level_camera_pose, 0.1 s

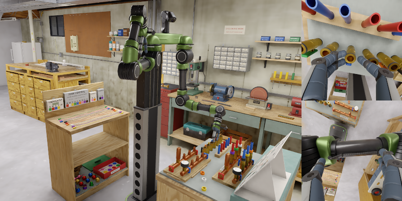R -49 90 1455, 0 100 0, -30 0 -96, 126, tips 0 -75 146, 12 74 147, -12 74 147. L 540 786 1703, 0 100 1, -54 0 -84, 27, tips 0 22 145, 12 -21 146, -12 -21 146. Base. Camera 1733, 1 27 96, 100 -3 0
R488523614500600500470500404126t500500500i500500500m500500500 L635696676500600501446500416027t500500500i500500500m500500500 B500500500

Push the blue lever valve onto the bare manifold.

L635698676501600500446500416017t500497500i500504500m500504500
